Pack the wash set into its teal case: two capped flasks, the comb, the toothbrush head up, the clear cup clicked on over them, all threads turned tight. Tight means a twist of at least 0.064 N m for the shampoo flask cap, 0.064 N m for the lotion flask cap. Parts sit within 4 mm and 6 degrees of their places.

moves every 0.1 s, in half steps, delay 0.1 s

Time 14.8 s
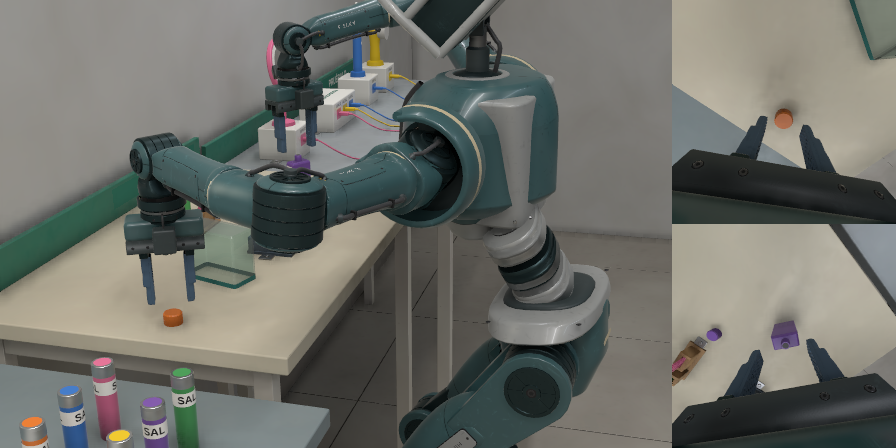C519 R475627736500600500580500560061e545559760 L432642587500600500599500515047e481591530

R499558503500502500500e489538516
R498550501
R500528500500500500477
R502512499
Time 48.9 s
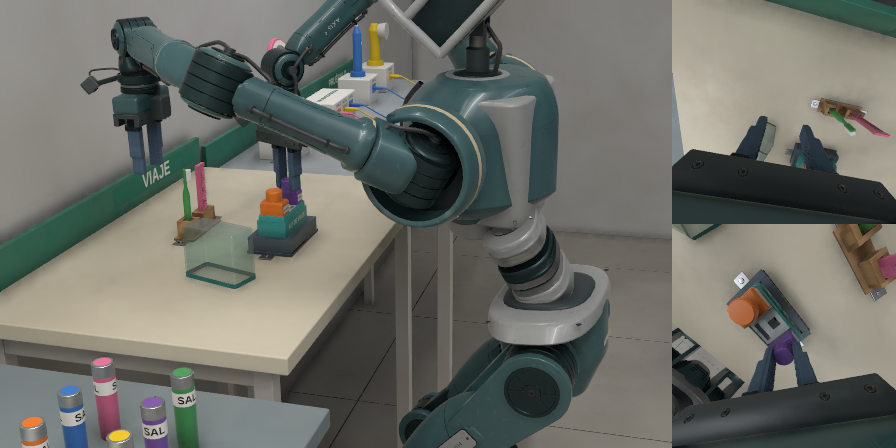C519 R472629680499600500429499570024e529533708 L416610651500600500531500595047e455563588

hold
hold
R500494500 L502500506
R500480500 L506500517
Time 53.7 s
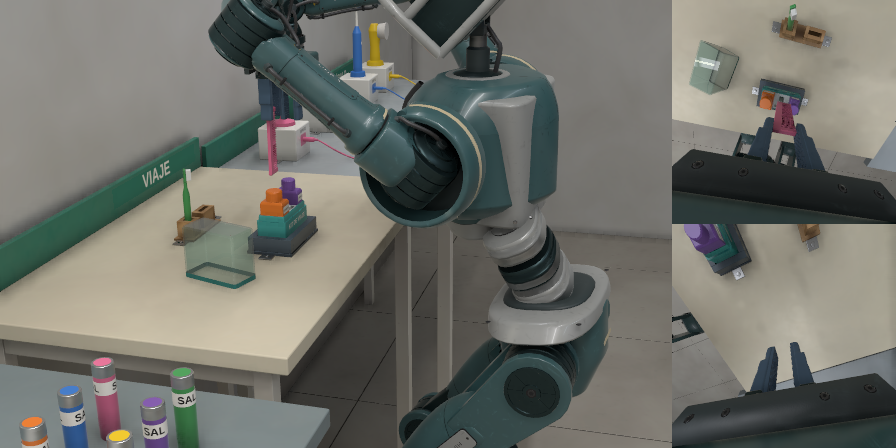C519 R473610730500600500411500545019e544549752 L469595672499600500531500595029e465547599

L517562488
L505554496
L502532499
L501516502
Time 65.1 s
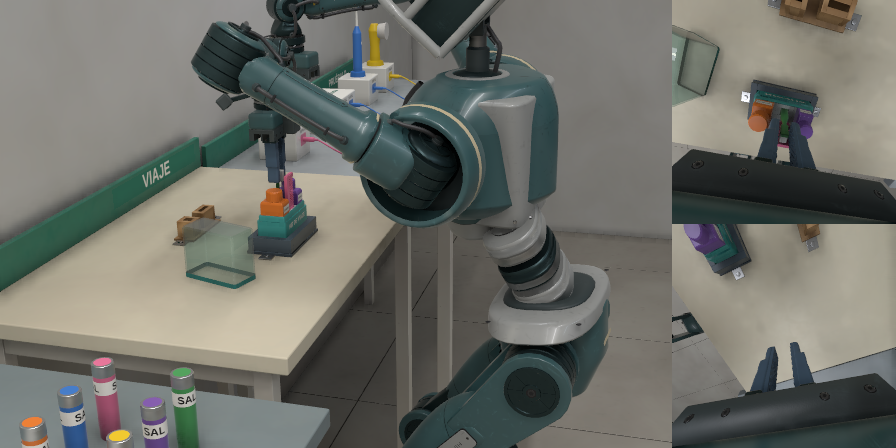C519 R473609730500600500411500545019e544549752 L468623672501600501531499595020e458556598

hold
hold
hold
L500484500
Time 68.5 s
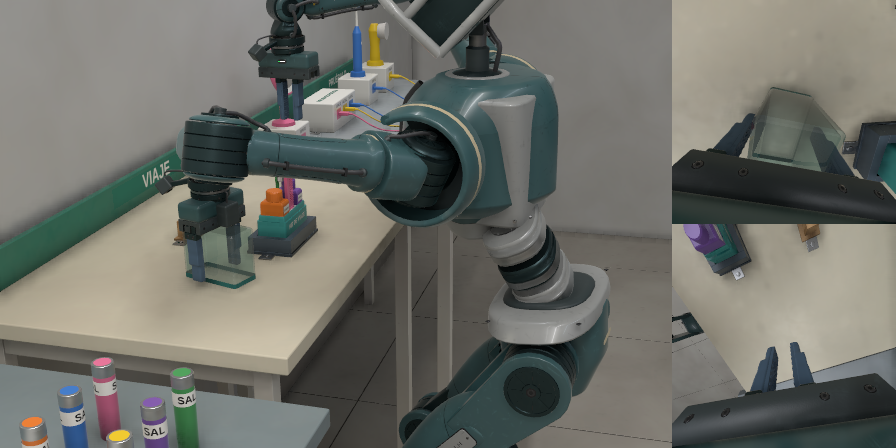C519 R473610730500600500411500545019e544549752 L444650631501600500557500582076e457579560

L500500500
hold
hold
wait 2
L500484500
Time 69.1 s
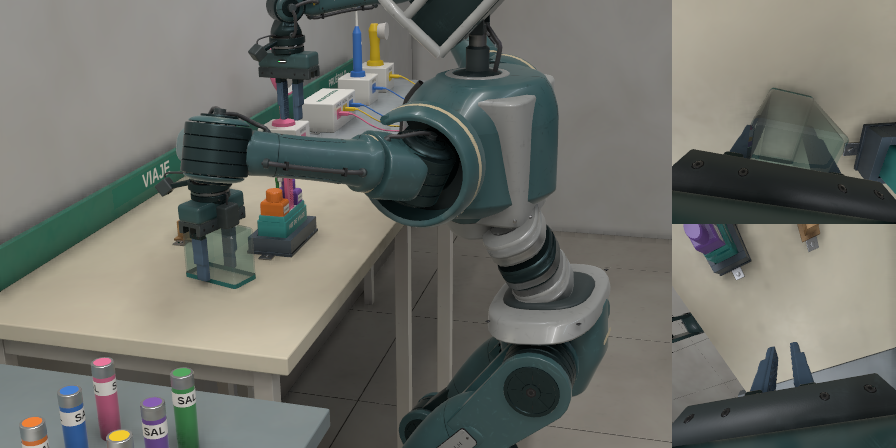C519 R473610730500600500411500545019e544549752 L444650632500600500557500582055e457579560

L501464502
L505426509501510502500
L514396523500524500500e509454514
L535378556500552500500e502440544
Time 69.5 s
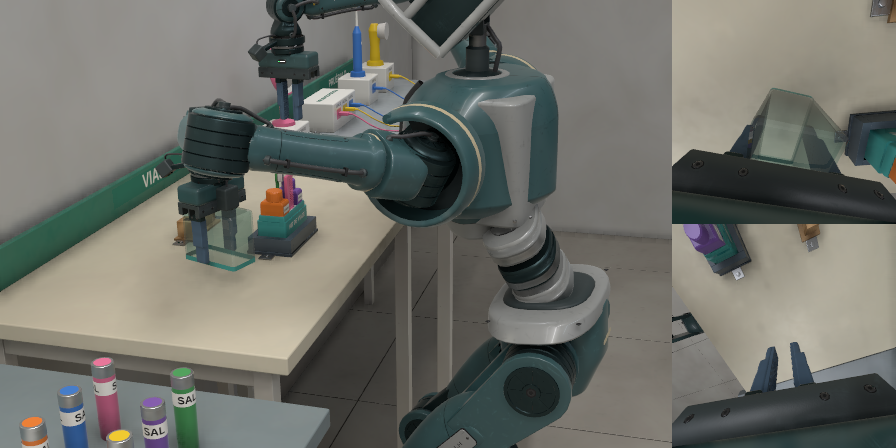C519 R473610730500600500411500545019e544549752 L444639633500600501561500579055e458576559

L554374587500578500500e494436576
L570382608500594500500e492438602
L577398616500598500500e494444616
L577434618500598500500e496464620
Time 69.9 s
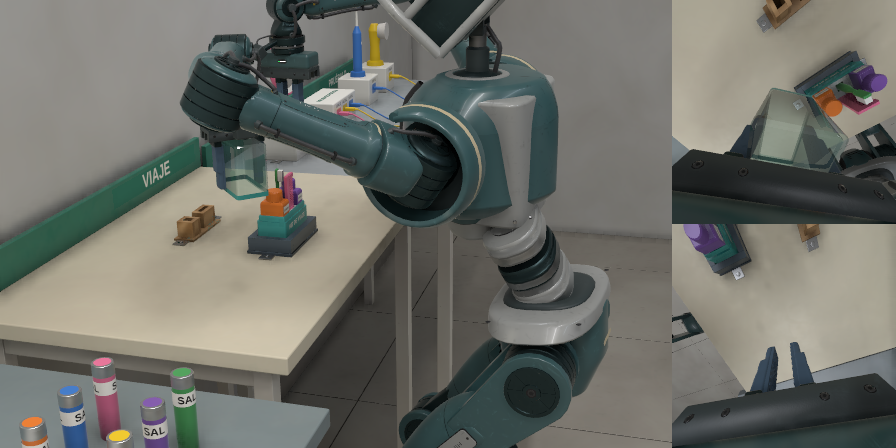C519 R473610730500600500411500545019e544549752 L456614651500600500594500534055e457563573

L570470609500594500500e496484613
L552496580502574499500e496500583
L531506549502550499500e497504549
L511518522502524499500
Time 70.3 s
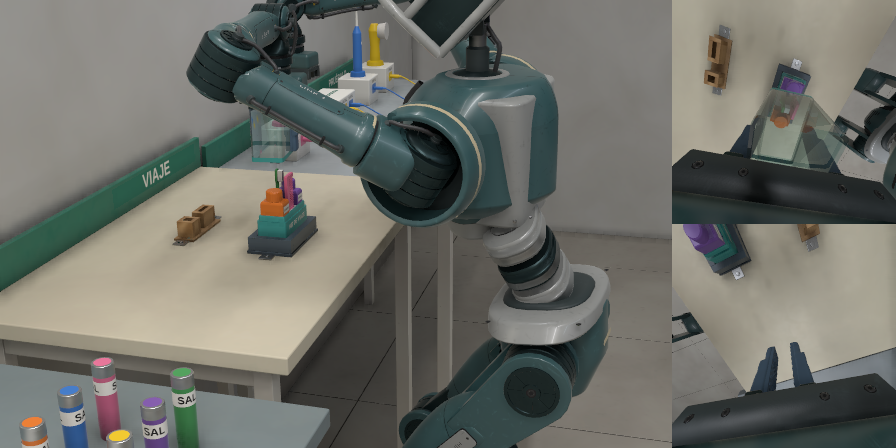C519 R473610730500600500411500545019e544549752 L469608671499600500597501475055e457558596

L503522508
L500518500
L499510498
L499504498500500500500
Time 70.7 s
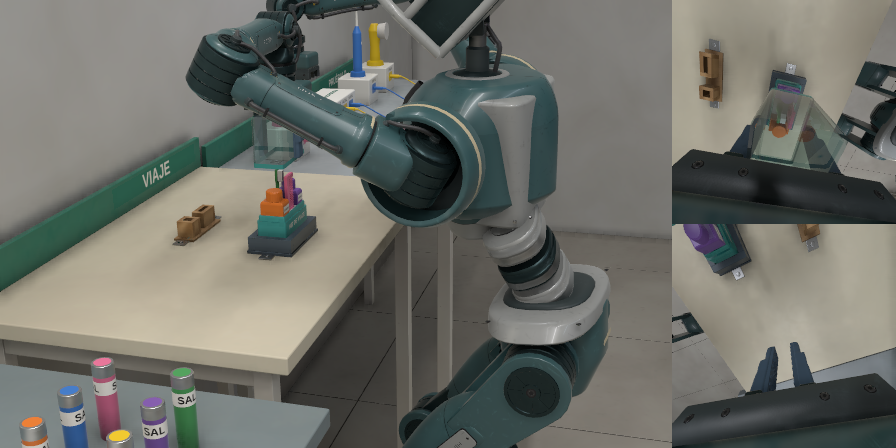C519 R473610730500600500411500545019e544549752 L470612672499600501595501469055e456560599

hold
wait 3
L500504500
L501514502499502498500
L500532500
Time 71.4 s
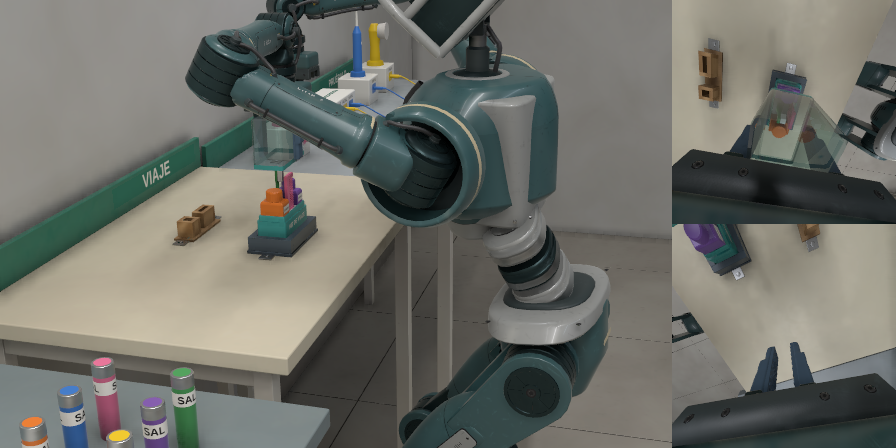C519 R473610730500600500411500545019e544549752 L470612672499600501595501469055e456560599

L500548500
L500560500
L500564500
L500558500
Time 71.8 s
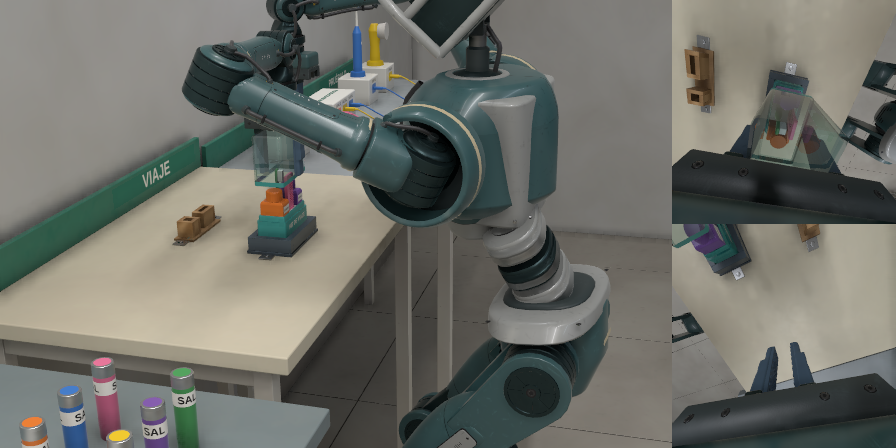C519 R473610730500600500411500545019e544549752 L470621672500600500595500468055e454564599

L502546499
L500526500
L500514500
hold
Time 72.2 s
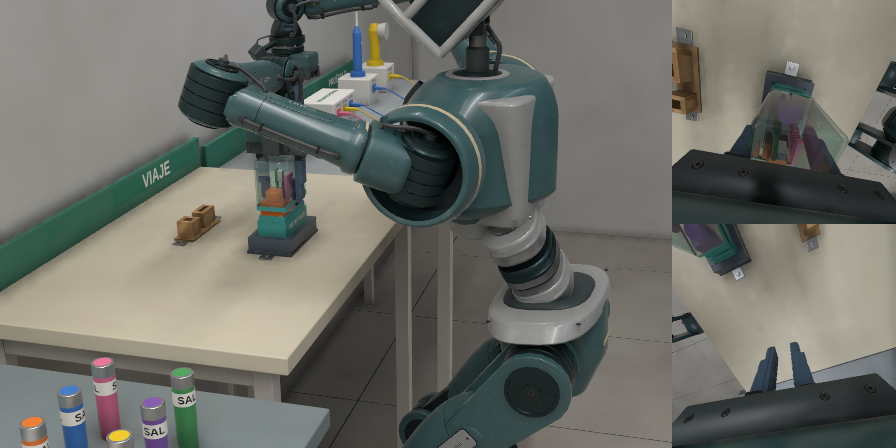C519 R473610730500600500411500545019e544549752 L470631672500600500595500468055e452569600

L500502500
hold
hold
L500500500
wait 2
L502504499
L502508499
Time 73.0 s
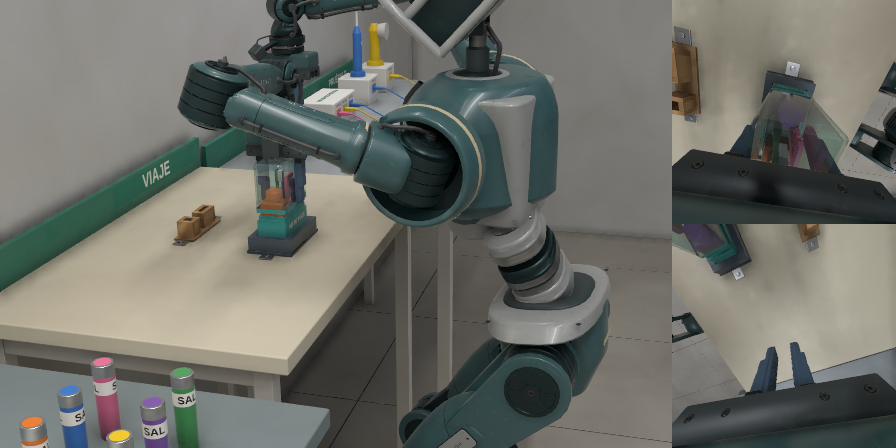C519 R473610730500600500411500545019e544549752 L470632672500600500595500468055e452569600

L500514500
L500518500
L500522500e499504503
L500522500e499504503
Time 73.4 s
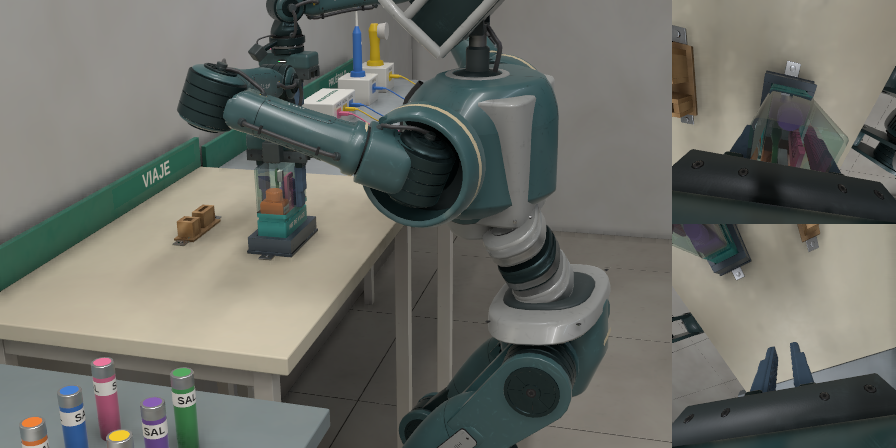C519 R473610730500600500411500545019e544549752 L470634672500600500595500468055e451571600

L500522500e499506503
L500528500
L502530499
L501530497
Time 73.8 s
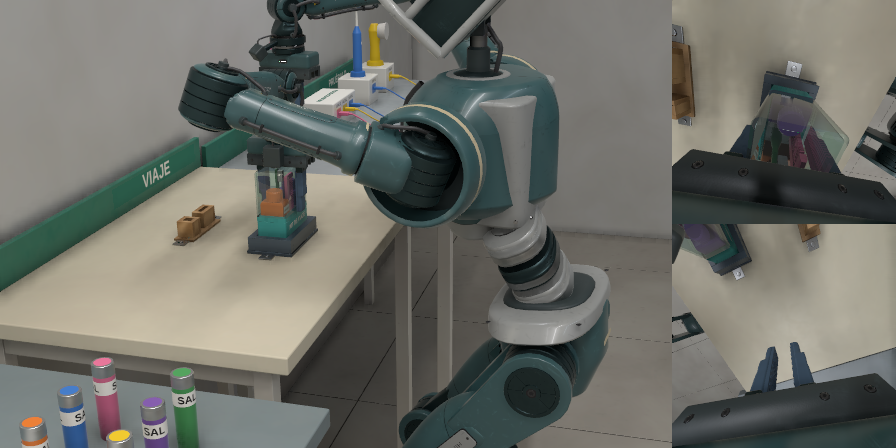C519 R473610730500600500411500545019e544549752 L470636672499600501595501468055e451570601

hold
hold
hold
hold
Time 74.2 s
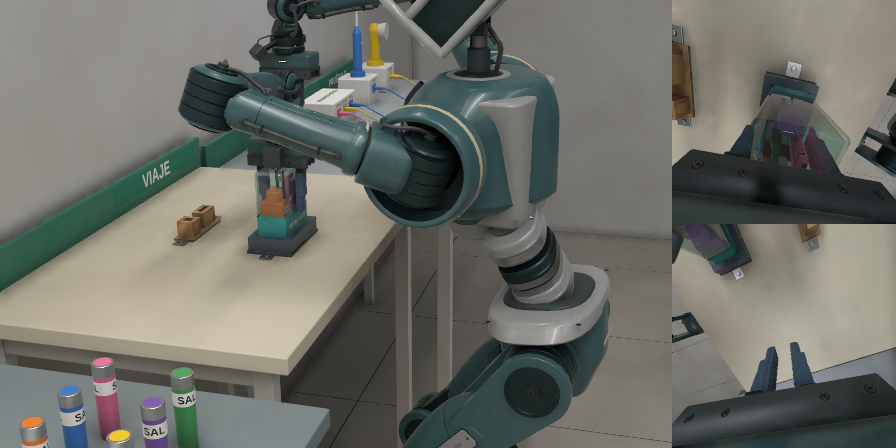C519 R473609730500600500411500545019e544549752 L470636672499600501595501468055e451571601

hold
hold
hold
hold
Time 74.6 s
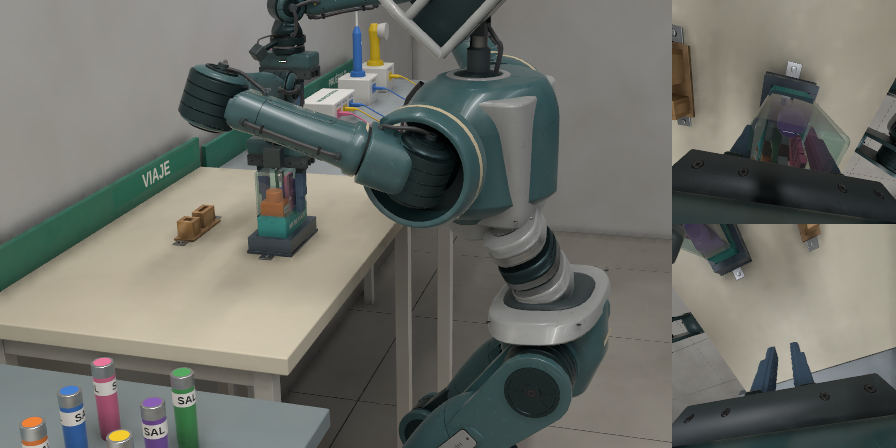C519 R473609730500600500411500545019e544549752 L470636672499600501595501468055e451571601

hold
hold
hold
L501522497
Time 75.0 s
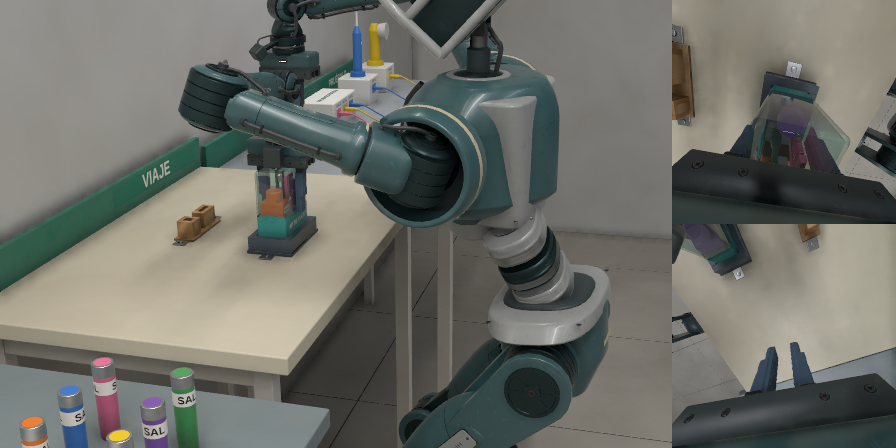C519 R473609730500600500411500545019e544549752 L470636672499600501595501468055e451571601

L501514497
L502504499500500500500
L502496499
L500492500
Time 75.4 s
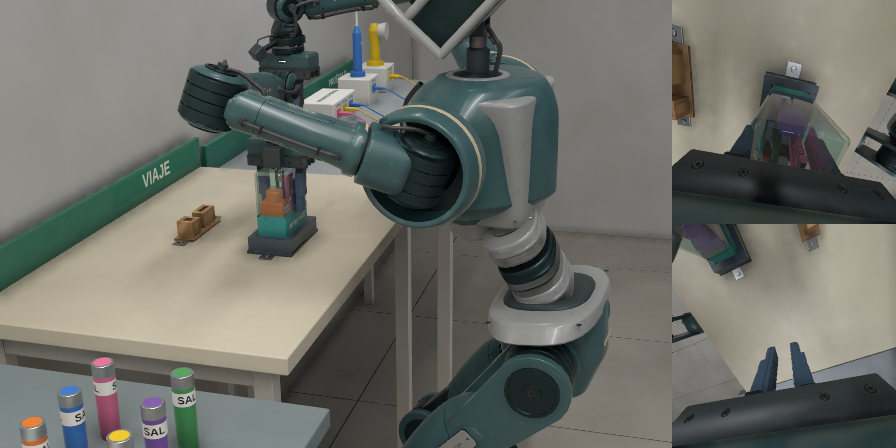C519 R473610730500600500411500545019e544549752 L470636672499600501595501468055e451570600

L500490500
hold
L500496500
hold
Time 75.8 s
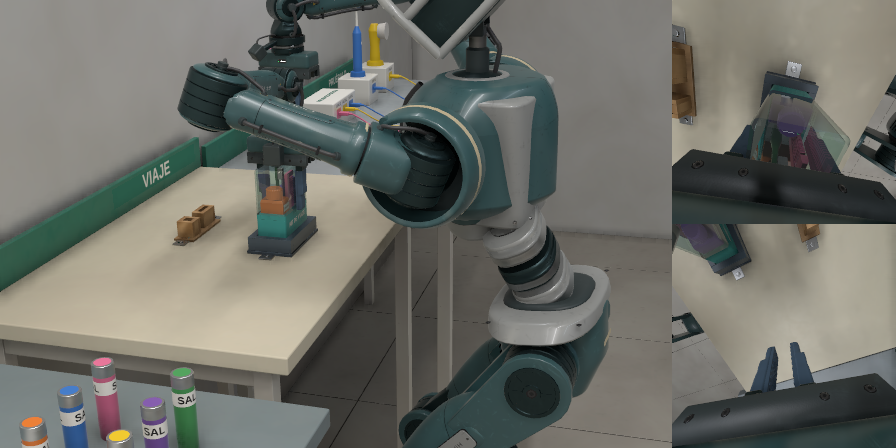C519 R473609730500600500411500545019e544549752 L470635672499600501595501469055e452570600

hold
hold
hold
hold
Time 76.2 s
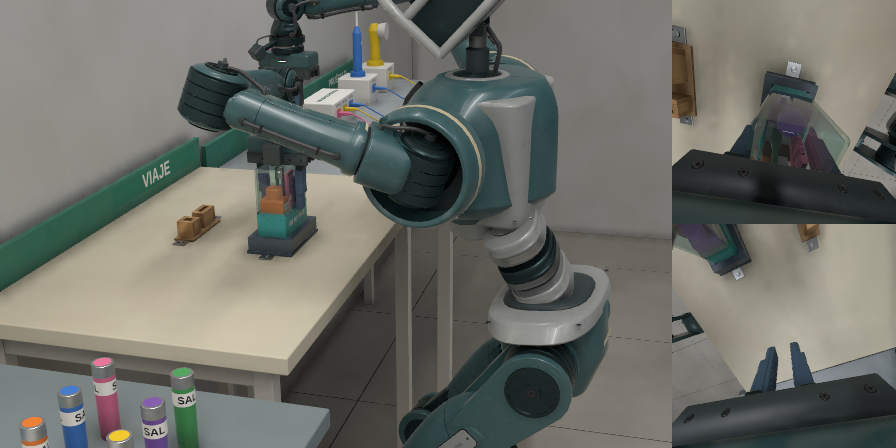C519 R473609730500600500411500545019e544549752 L470635672499600501595501468055e452570600

hold
hold
hold
hold
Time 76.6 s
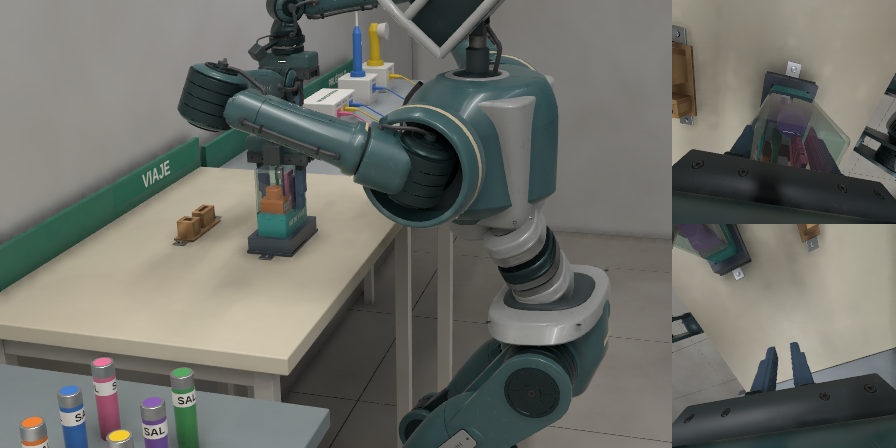C519 R473610730500600500411500545019e544549752 L470635672500600501595501468055e452570600

L500502500
L500504500
L500504500
L503504501500500500520
